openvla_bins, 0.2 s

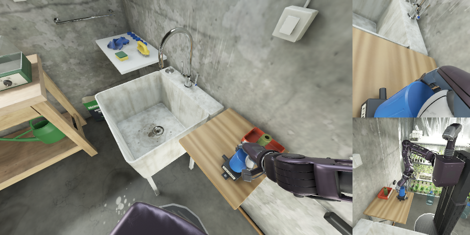R 227 149 464, 0 64 77, 2 -77 64, 69, tips 13 -1 105, 17 80 106, 4 81 106, -11 80 102, -23 81 90. Base. Camera 549, 0 -63 -77

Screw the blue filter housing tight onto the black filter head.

128 128 128 129 111 107 165 128 137 128 128 119 128 127 119 128 128 119 128 128 119 130 128 128 128
